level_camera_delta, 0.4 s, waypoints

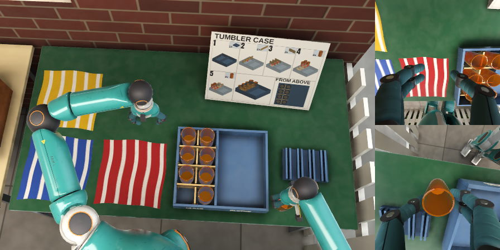R 335 1380 208, -1 100 0, -99 -1 -14, 46, tips 0 -32 145, 12 32 146, -12 31 146. L -147 1263 469, -1 100 0, 99 1 -13, 50, tips 0 34 146, 12 -33 146, -12 -33 146. Base. Camera 1461, -1 94 34, 100 1 0

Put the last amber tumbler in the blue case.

R496458501500498500485t500517496i500486497m500486497 L500500500500500500501t500500500i500500500m500500501 B500500500
